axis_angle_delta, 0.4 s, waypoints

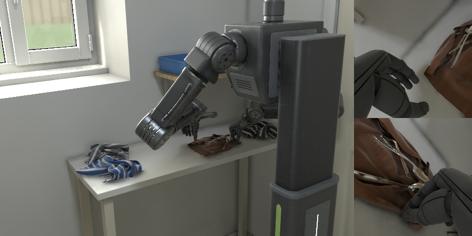R 421 -168 814, 6 -2 -100, 98 17 6, 0, tips 11 33 105, 15 41 105, 5 40 106, -8 34 51, -17 33 46. L 431 52 887, 14 -13 -98, -94 30 -17, 30, tips 13 -18 104, 18 -61 105, 3 -61 105, -11 -61 102, -23 -62 92. Base. Camera -828 902 1420, 82 -50 -29, -53 -85 -3

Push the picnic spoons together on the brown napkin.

right position: -0.6 -0.4 0.2; rotation: 0.22 -0.82 -0.53 2.8; thumb: 0.4 2.7 -1.3; index: 0.2 -1.2 -0.5; middle: -0.2 -1.3 -0.8; ring: 0.0 0.1 -0.3; little: 0.0 0.1 -0.3
left position: 0.0 0.0 0.0; thumb: 0.0 0.0 0.0; index: 0.0 0.0 0.0; middle: 0.0 0.0 0.0; ring: 0.0 0.0 0.0; little: 0.0 0.0 0.0
base: 0.0 0.0 0.0
